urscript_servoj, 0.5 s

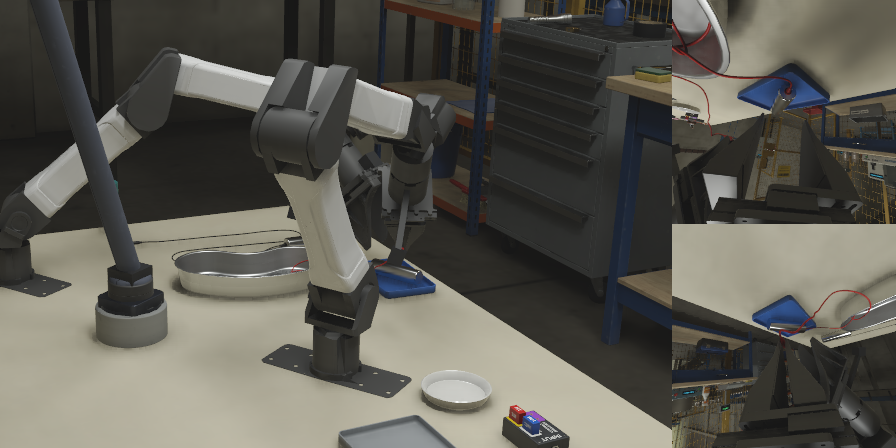R joints -1 -28 137 36 71 -25, 314 -267 94, 54 32 -78, -50 87 1, 5. L joints 48 49 55 40 61 -34, 405 -167 62, -2 -70 -71, 100 -2 0, 50. Camera -1064 -936 628, 83 47 -31, 50 -86 3
servoj([-0.0257, -0.4829, 2.3890, 0.6310, 1.2305, -0.4389]) # right
rq_move(237) # right
servoj([0.8298, 0.8566, 0.9672, 0.7007, 1.0657, -0.5969]) # left
rq_move(85) # left

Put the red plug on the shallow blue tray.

servoj([0.0546, -0.1089, 2.3340, 0.4406, 1.0642, -0.7401]) # right
rq_move(240) # right
servoj([0.7707, 0.7001, 1.0677, 0.6553, 1.2089, -0.3934]) # left
